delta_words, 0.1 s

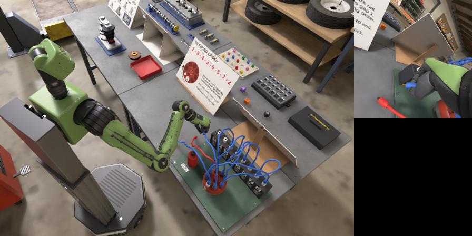R 145 1175 755, 9 97 -20, 100 -10 0, 1, tips 15 36 124, 16 60 125, 7 44 64, -10 43 56. Base. Camera 2113, 0 81 58, 100 0 0

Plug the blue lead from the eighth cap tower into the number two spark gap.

R right 18 up 60 near 1 tipnear 4 ccw 7 tipright 5 close 1t506539478i508461477m500501499r500501499 B500500500
